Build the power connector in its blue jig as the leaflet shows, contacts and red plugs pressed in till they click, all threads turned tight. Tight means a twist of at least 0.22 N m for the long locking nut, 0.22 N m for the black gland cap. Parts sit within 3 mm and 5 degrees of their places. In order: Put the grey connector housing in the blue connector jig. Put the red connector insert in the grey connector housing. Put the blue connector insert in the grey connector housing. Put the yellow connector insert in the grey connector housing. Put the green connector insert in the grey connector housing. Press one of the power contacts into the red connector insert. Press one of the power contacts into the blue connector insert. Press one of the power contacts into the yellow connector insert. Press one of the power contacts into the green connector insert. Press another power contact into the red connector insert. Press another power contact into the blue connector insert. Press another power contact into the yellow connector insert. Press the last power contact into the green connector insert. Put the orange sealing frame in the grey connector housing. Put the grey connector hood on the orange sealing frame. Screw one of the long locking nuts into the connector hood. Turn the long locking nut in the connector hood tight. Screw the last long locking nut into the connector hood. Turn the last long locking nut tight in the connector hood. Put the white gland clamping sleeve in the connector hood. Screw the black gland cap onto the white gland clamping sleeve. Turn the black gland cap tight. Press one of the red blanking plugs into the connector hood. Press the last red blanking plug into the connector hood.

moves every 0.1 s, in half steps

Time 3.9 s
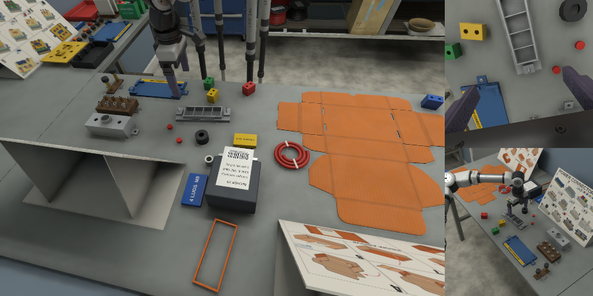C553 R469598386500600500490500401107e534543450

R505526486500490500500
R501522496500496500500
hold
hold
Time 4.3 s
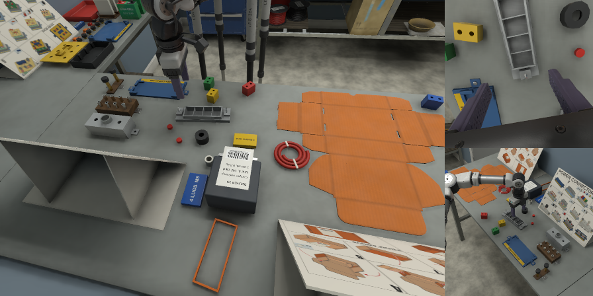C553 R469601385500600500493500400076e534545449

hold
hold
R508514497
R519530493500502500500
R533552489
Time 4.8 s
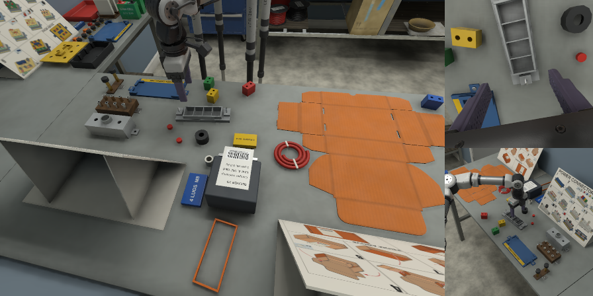C553 R472605384500600500492500400076e535547449

R540566488500502500500
R540572488500502500500
R538568488500502500500
R525564493
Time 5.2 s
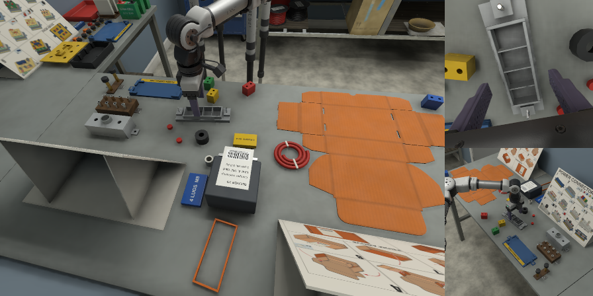C553 R480619382500600500491500400076e539554450

R513560498499502501500
R503548500
R501534499500500500500
R501518499
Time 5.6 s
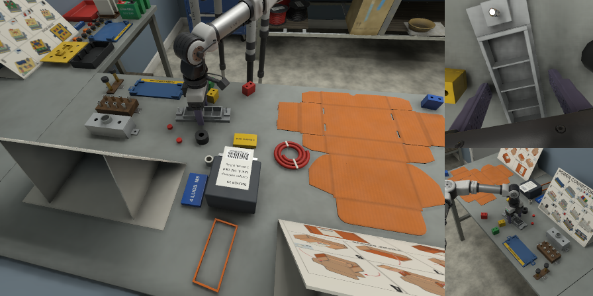C553 R481628382500600500490500400076e541559450

R500508500
hold
R500500500500500500460
R500500500500500500460
R500500500500500500460
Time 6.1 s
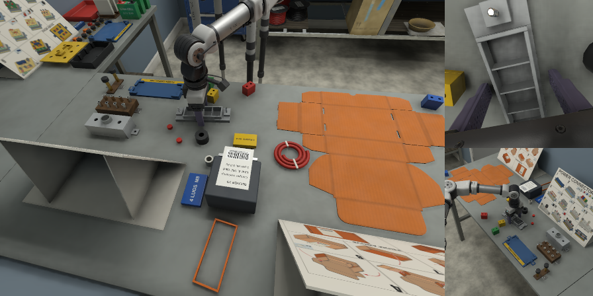C553 R481629382500600500490500400076e540559449

hold
R500498500500500500460
R500498500500500500490
R500498500500500500490
R500498500500500500490
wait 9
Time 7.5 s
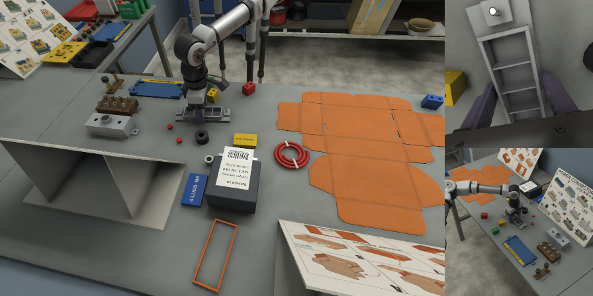C553 R481629382500600500490500400058e540559449

R500476500
R500452500
R499422501
R495406506
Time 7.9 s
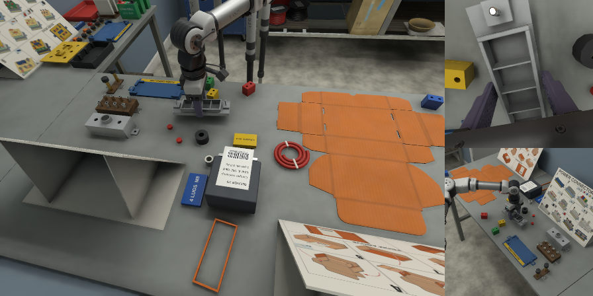C553 R481618382500600500490500400058e540555450

R480398520500502500500
R460410536
R438438555500504500500
R423464568500504500500
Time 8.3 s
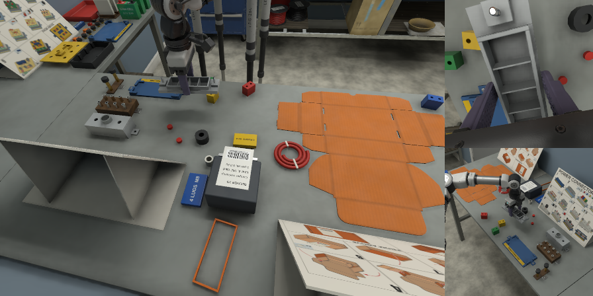C553 R471602390500600500488500401058e538546452

R410484581500506500500
R402494587501506499500e472498480
R401500588501506499500e467514471
R407504584500504500500e461512471
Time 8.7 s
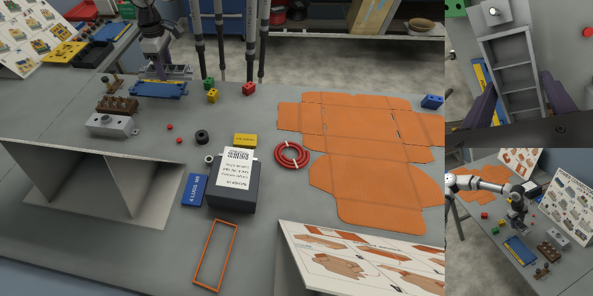C553 R451601407501600500485500401058e533544448

R417516576500504500500
R429534565501504501500
R448560547501504501500
R466576529
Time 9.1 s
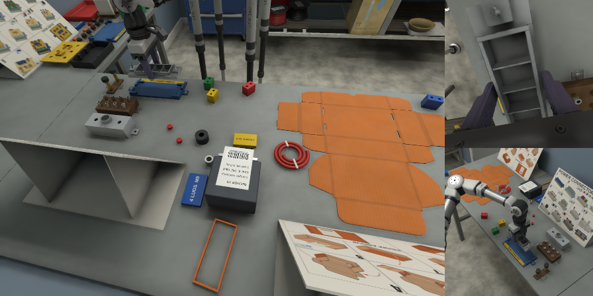C553 R437610418500600500482500402058e525547443

R482568514
R495548506
R500522500
hold
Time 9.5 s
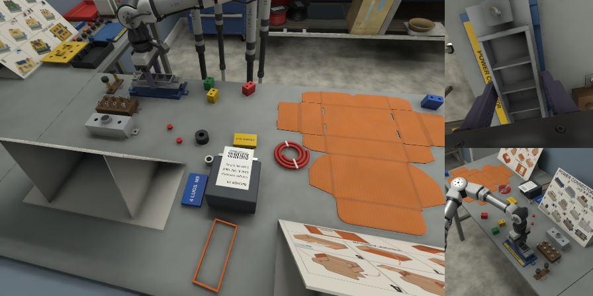C553 R436619420500600500482500402058e524551441

R500498500
hold
R500500500
R494508500500502500500
R487518502500504500500
R487526502500504500500
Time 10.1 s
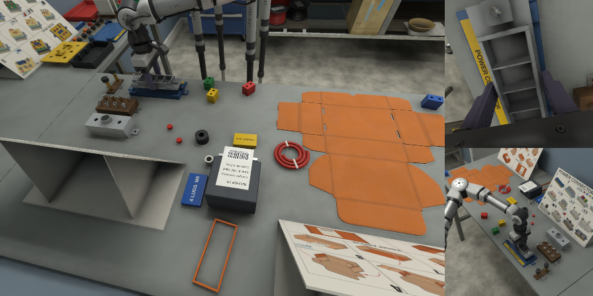C553 R435621420500600500481500402058e522552440

R490528502
R496526502
R499520501
R500512500
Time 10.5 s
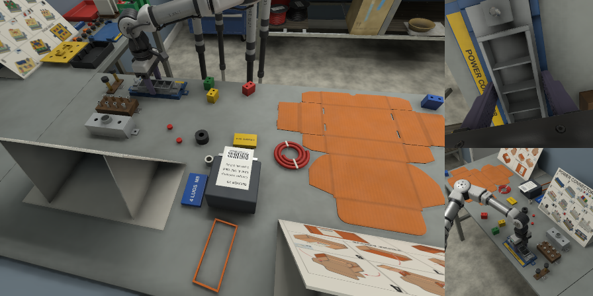C553 R434626420500600500480500402058e521555439

hold
R501500499500500500500
hold
hold
R501502501500500500516
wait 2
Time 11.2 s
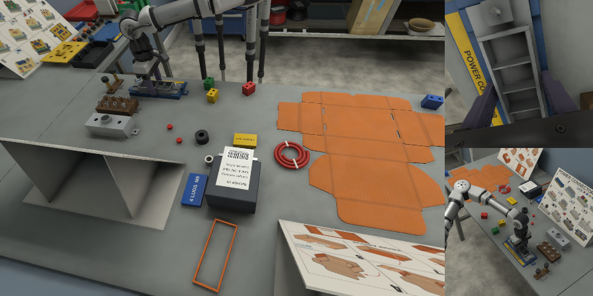C553 R434627420500600500480500402058e521555439

R500502500
hold
hold
R500496500
R500480500
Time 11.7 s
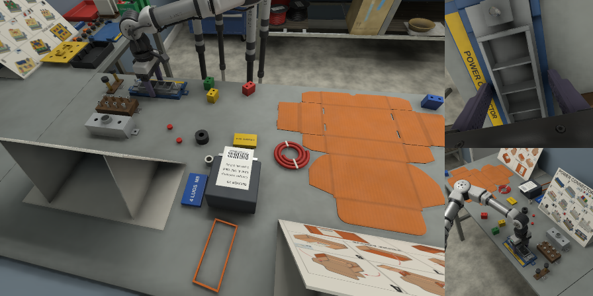C553 R434627420500600500480500402074e521555439

R500458500
R503430500
R510412498499502499484
R528410495499506499500
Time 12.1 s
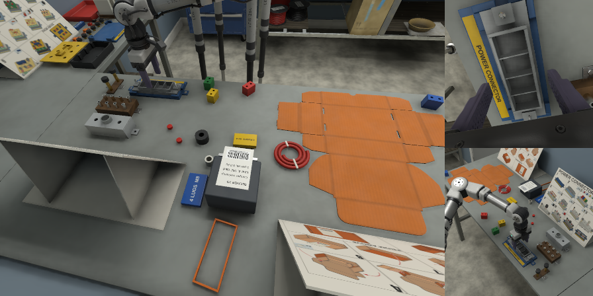C553 R434614420500600500479500402074e522549441

R551420494500512500500
R576446492500516500500
R594472490501520499500
R611490489501524499500
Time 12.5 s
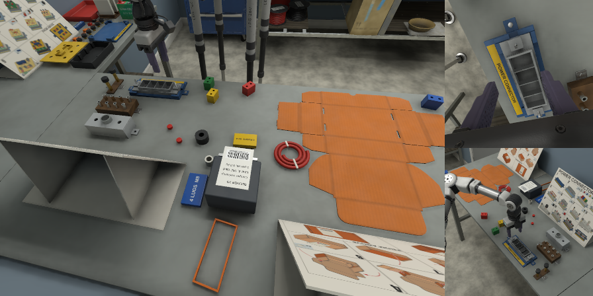C553 R448602419500600500469500405058e534545449

R624498487500526500500
R632500486500528500500
R635500486500528500500
R635500486501528499500
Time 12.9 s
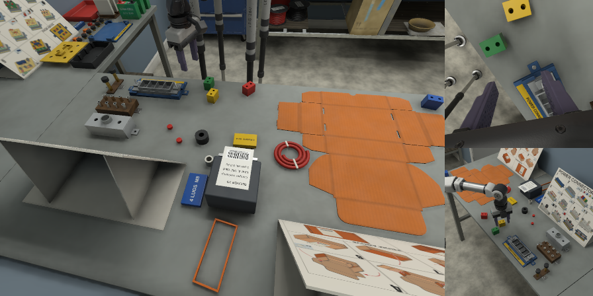C553 R475602417499600500451500413058e553551464

R635500486500528497500
R631500485500528497500
R625500485499528499500
R610506488500524500500
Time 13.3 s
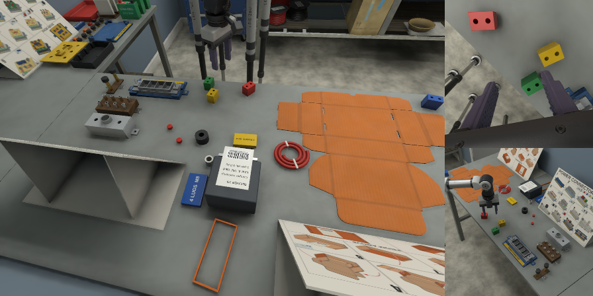C553 R502602415500600500435500424058e564557479

R593514491501520499500
R569536491501514499500
R548556494500510500500
R525558496500506500500
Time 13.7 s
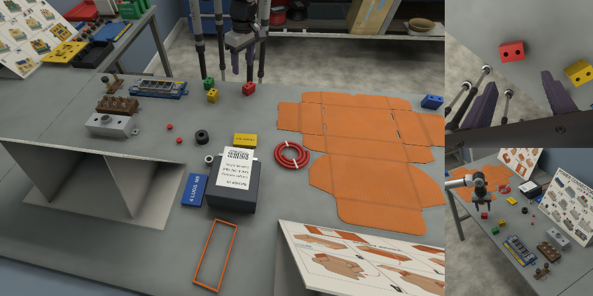C553 R517609414499600500427500432058e569563487

R510544498
R500524500
hold
hold
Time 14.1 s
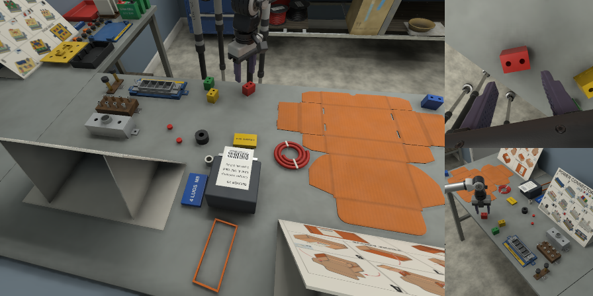C553 R518615414500600500426500432058e570566488

hold
R508506491499504499500
R516514482499506499500
R517528481500506500500
R513536485
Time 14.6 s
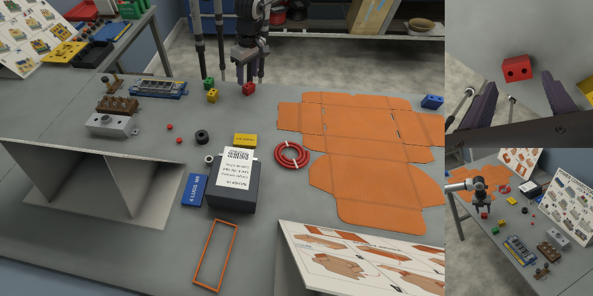C553 R521617411500600500424500435058e569567487

R507536493500502500500
R503530497
R500518500
hold
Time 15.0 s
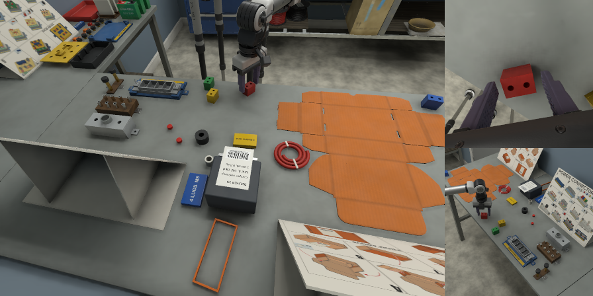C553 R522624410500600500424500436058e570570487

hold
R500498500500500500460
R500500500500500500460
R500500500500500500460
hold
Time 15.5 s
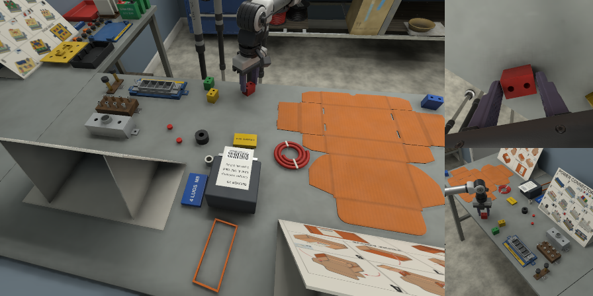C553 R522624410500600500424500436040e570570487

R500500500500500500460
R500500500500500500490
R500500500500500500490
R500500500500500500490
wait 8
R500502500
hold
hold
R500482500
R500460500
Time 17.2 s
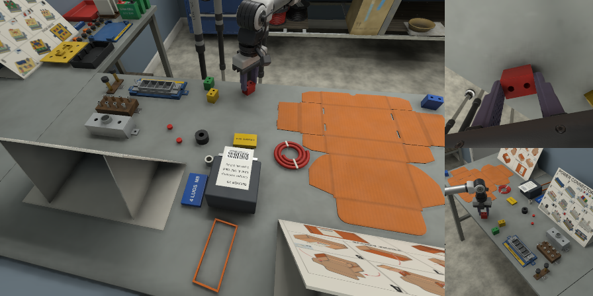C553 R522622410500600500424500436039e570570487

R500430500
R494412500500498500500
R478404504500494500500
R457410507500490500500
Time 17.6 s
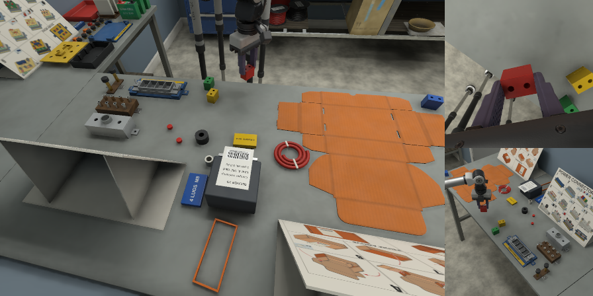C553 R519604410500600500425500433039e568561486

R433434510500484500500
R413460511500478500500
R396482512500474500500
R385494513501472501500
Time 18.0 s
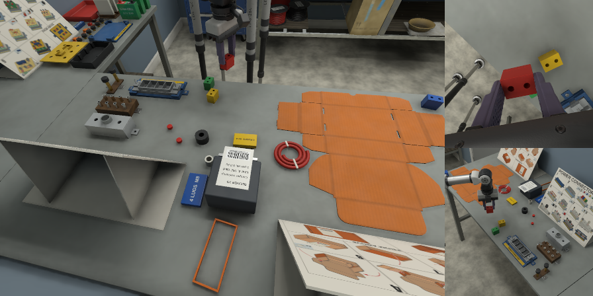C553 R500596412501600499437500422039e563553478

R376500516501470501500
R372502518500468503500
R371500516499466501500
R372500515500468500500
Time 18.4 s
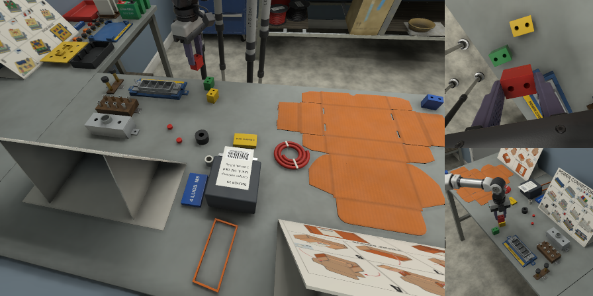C553 R474596415501600500456500410039e552547465

R380500514500470500500
R389504514501472501500
R403516513500474503500
R416534511499478501500
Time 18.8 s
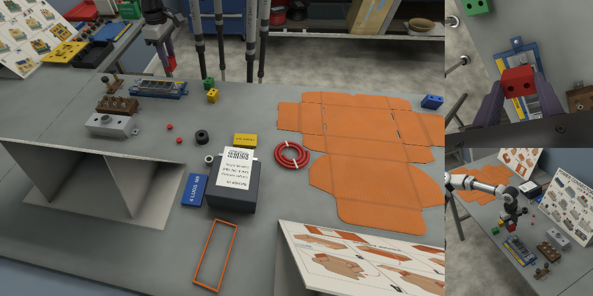C553 R452599417500600500474500403039e537543452

R441556506499484501500
R463570505
R485564502501496501500
R494546500
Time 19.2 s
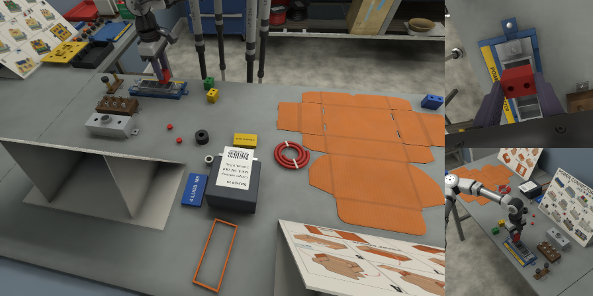C553 R445611417500600500480500402039e531546446

R500522500
hold
hold
R500500500
hold
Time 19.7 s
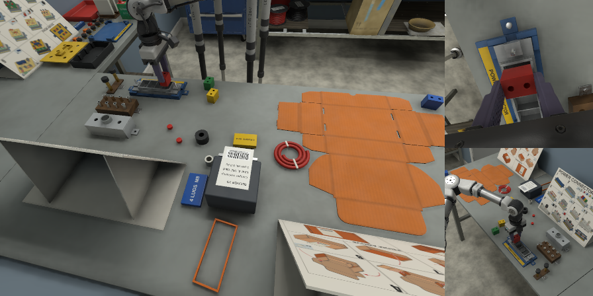C553 R445613417500600500480500402039e531548446

R500508500
R501516501
R501520501
R500518500
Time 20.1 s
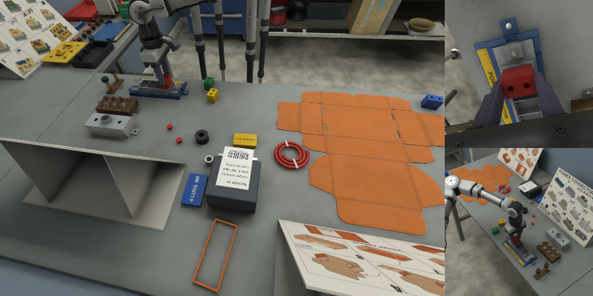C553 R446616418500600500480500402039e531549446

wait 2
R500500500
hold
R500502500
R500508500
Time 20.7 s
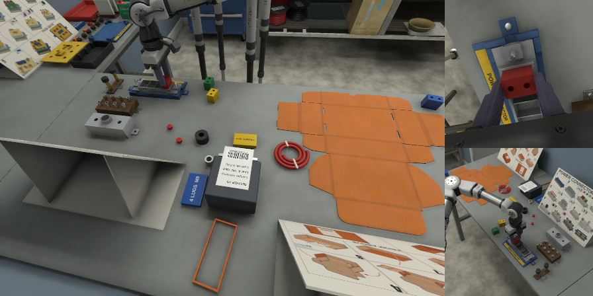C553 R445617417500600500480500402039e531550445

R500516500
R500520500
R500518500500500500515
R500510500
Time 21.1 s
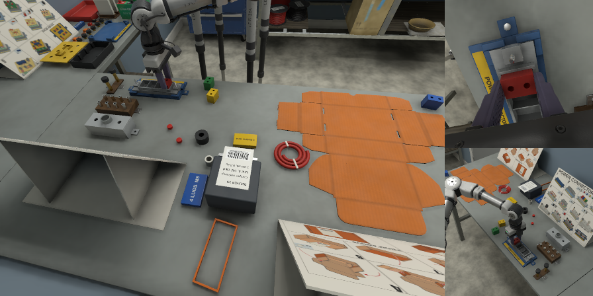C553 R445621417500600500480500402039e531551445

hold
hold
R500498500
R500480500
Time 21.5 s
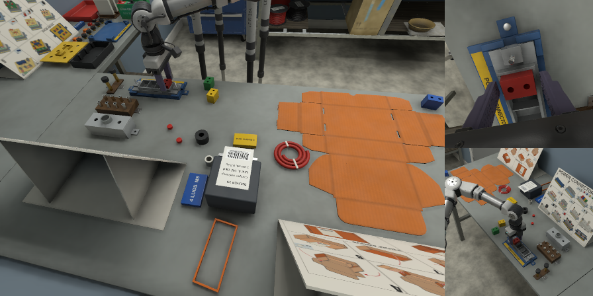C553 R445621417500600500480500402054e531551445

R503460500
R513434498500498500500
R527420494499494499500
R549428490500488500500
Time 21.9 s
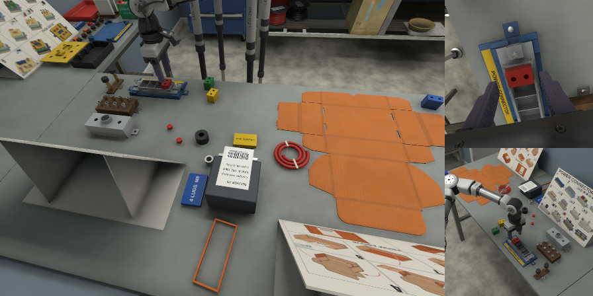C553 R448609417500600500481500402054e533546448

R571448486500482500500
R592474483500478500500
R605490481500474500500
R616498477501470499500
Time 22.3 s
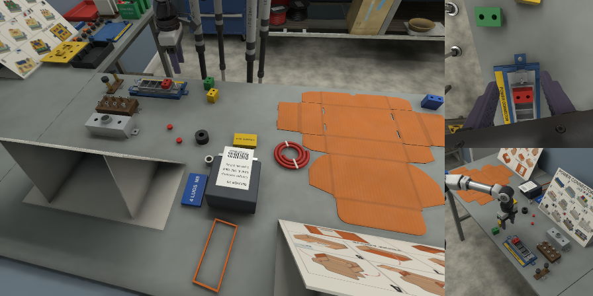C553 R465602414500600500496500400054e545543459

R624500474501468499500
R629500475500468500500
R630500476500470500500
R630500474499468499500
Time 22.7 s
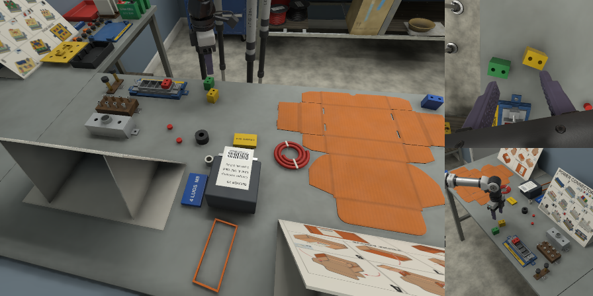C553 R491602410499600500518500402054e557545473

R630500474499468499500
R630500474500468500500
R630500476501468499500
R629502475501468499500
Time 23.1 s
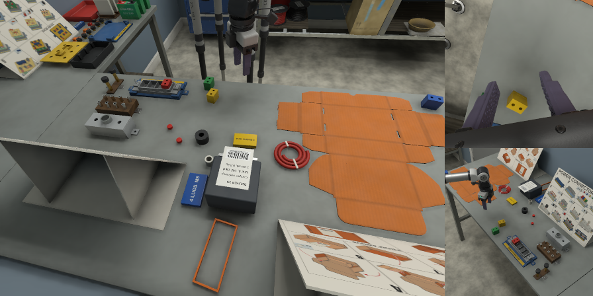C553 R518602406500600500540500408054e564547484

R630500474500468500500
R630500474500468500500
R630500474499468499500
R629500475500468497500
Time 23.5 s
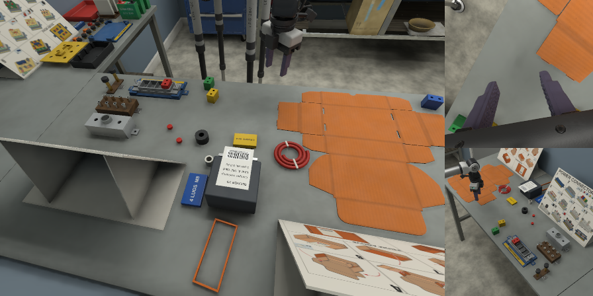C553 R545602401500600500560500420054e567549489

R627500474501470499500
R615502476500472500500
R596502478499476499500
R571500486499482499500
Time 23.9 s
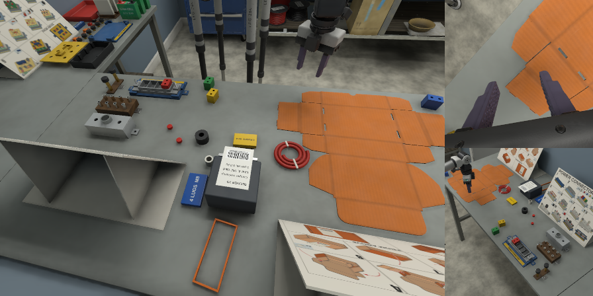C553 R569602397500600500575500433054e567551488

R546498490499490499500
R521500494
R505500497501498499500
hold
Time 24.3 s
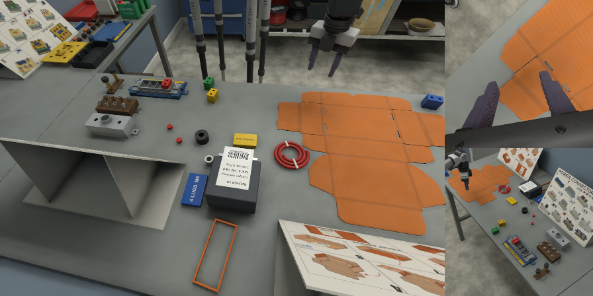C553 R575602396500600500578500437054e566551486

R500500500500500500500
hold
B501503502
B504509505
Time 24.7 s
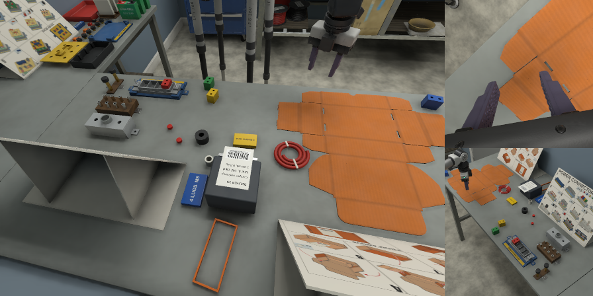C553 R576602396500600500578500437054e567551486

B507516510
B510523514
B512529518
B514534520
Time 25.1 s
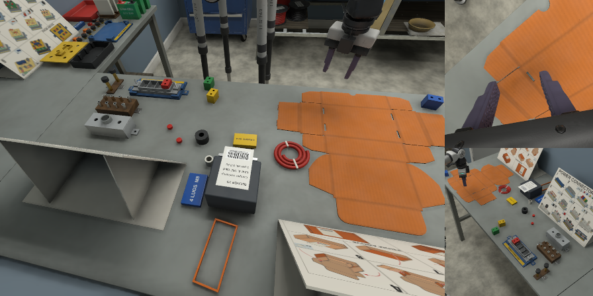C553 R588602392500600500580500440054e576551481

B515538523
B516541525
B517544526
B518544527
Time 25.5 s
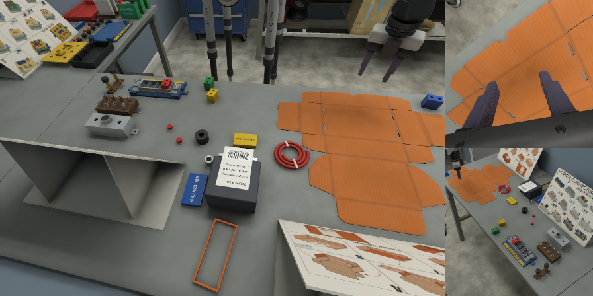C553 R613602385500600500584500446054e595551474

B518544527
B517543526
B516541524
R500500500 B515537522
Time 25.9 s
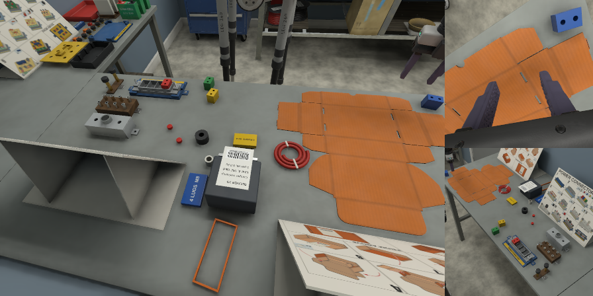C553 R640602380500600500588500452054e615551467

B513532520
B511526517
B509521513
B506514509
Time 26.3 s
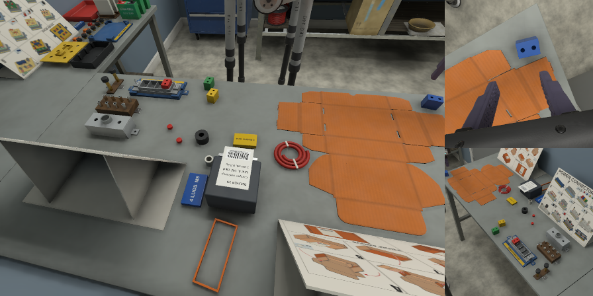C553 R658602378500600500590500456054e629551463

B503508505
hold
hold
hold
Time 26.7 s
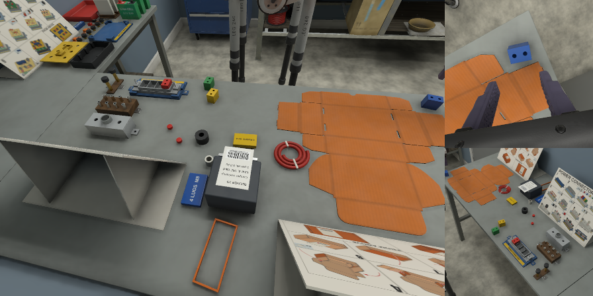C553 R662602378500600500590500457054e631551463

hold
R500502500500500500504
R496508499
R490520499
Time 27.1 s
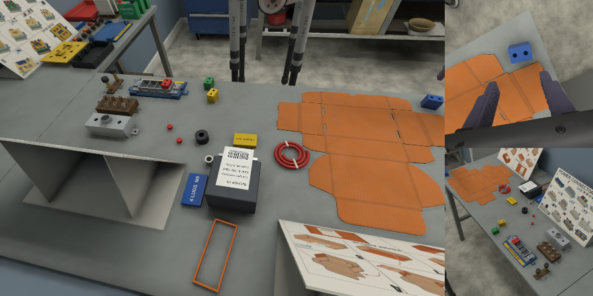C553 R661603377500600500590500457057e631551463

R491540498
R496556499
R499554499
R500542500
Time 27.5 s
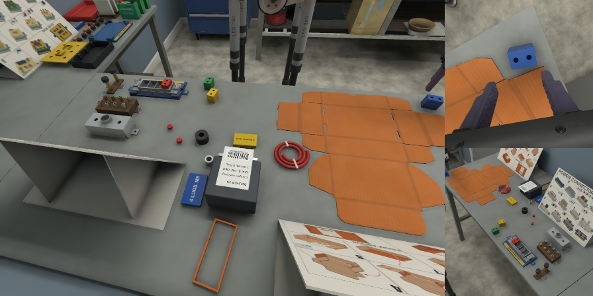C553 R660613377500600500590500457058e633556463

R500522500
hold
hold
R512506508500502500500
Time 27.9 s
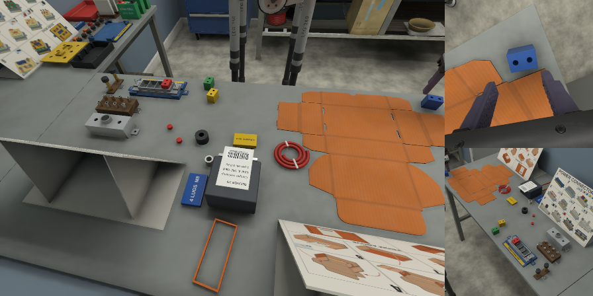C553 R660615377500600500590500457058e633557463

R521514516
R524526518
R518534513
R510538506
